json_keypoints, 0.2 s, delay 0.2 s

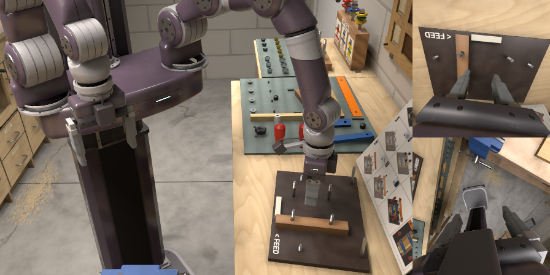R 321 -139 1161, 0 0 -100, 0 -100 0, 94. L 472 294 940, 0 0 -100, -66 76 -1, 50. Base. Camera 1030 -326 1630, -73 43 -54, 53 85 -4
{"right": {"points": [321.7, -139.1, 1281.5, 321.4, -82.2, 1161.4, 321.4, -196.2, 1161.5]}, "left": {"points": [471.6, 294.7, 1059.8, 449.1, 320.6, 939.6, 494.9, 267.8, 940.0]}, "base": [0.0, 0.0, 0.000]}

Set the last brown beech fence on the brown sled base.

{"right": {"points": [321.6, -138.5, 1281.6, 321.3, -81.7, 1161.6, 321.3, -195.7, 1161.7]}, "left": {"points": [400.1, 360.2, 1080.2, 382.6, 391.3, 960.4, 417.7, 330.8, 960.0]}}
